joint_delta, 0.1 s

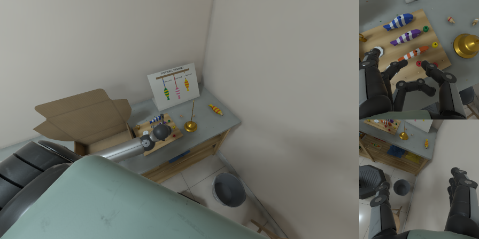R joints 63 116 -62 114 -45 44 126, 413 -467 430, 50 58 -65, 87 -35 35, 126, tips 0 -75 145, 23 74 147, 0 74 147, -23 74 147. L joints -2 41 -35 122 18 -82 144, 485 286 106, 52 27 -81, 43 -90 -2, 28, tips 0 13 145, 23 -85 142, 0 -33 146, -23 22 97. Torso joints 808. Base. Head 23 52. Camera 122 28 768, 57 24 -78, 39 -92 0

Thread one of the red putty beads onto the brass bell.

L479475526477483545470499t500500500i500501500m500500500r500500500 B500500500
